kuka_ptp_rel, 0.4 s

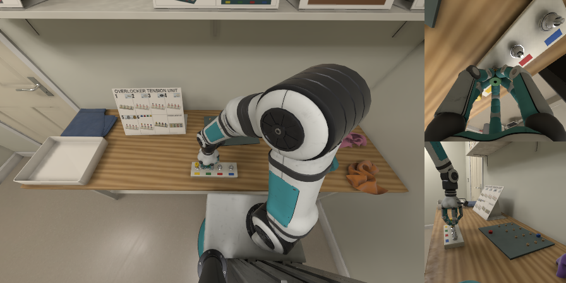R joints -38 13 135 1 31 -133, 347 226 72, 0 0 -100, -99 17 0, 17, tips 0 -16 147, 15 -5 146, 10 13 146, -9 15 146, -16 -5 146. Torso joints 667. Camera 13 191 782, 57 3 -82, 5 -100 0

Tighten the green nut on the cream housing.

PTP_REL {A1 -0.17, A2 0.06, A3 -0.05, A4 -0.21, A5 -0.05, A6 44.57}
GRIP(2.6)
